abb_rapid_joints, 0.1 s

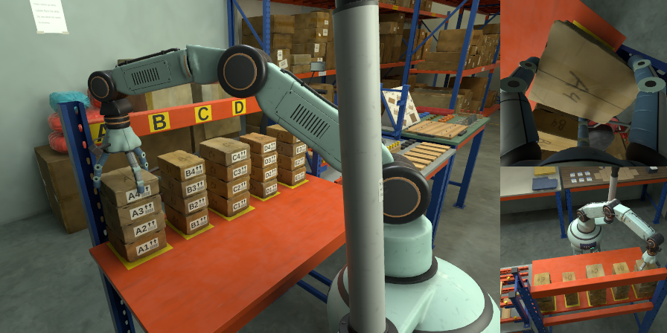R joints -31 40 53 -5 79 31, 535 316 221, 0 0 -100, 100 1 0, 134, tips 0 -74 147, 68 39 147, -63 35 147. Torso joints 239. Base. Camera -238 573 545, 68 -63 -37, -68 -73 -2
MoveAbsJ [-30.9,40.1,53.0,-5.1,78.8,30.8], vmax, fine, tool0;
g_MoveTo 134.5;
Set_thumb [0.0,-74.4,147.5];
Set_index [68.5,39.2,147.4];
Set_middle [-63.2,35.5,146.9];
Set_torso [239.1];
Set_base [0.0,0.0,0.0];

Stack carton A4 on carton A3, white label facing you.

MoveAbsJ [-30.9,40.2,52.7,-5.0,79.1,30.8], vmax, fine, tool0;
g_MoveTo 134.4;
Set_thumb [0.0,-75.4,147.4];
Set_index [69.6,40.1,147.3];
Set_middle [-64.3,36.4,146.9];
Set_base [-0.1,-0.1,0.0];
